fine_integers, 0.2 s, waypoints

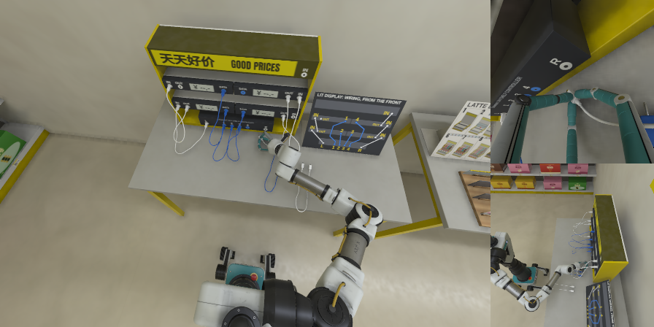R 794 2 21, 66 46 -59, -49 -33 -81, 6, tips 0 -5 198, 11 5 199, -10 5 199. Base. Camera 149 2 960, 45 7 -89, 14 -99 0
79357,226,2132,-19940,10473,-5306,617,0,-473,19816,1089,500,19889,-1044,539,19911,0,0,0

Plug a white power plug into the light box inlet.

79340,217,3082,-19944,10476,-5305,0,0,214,19568,-47,-59,19445,136,-71,19475,12,-13,0
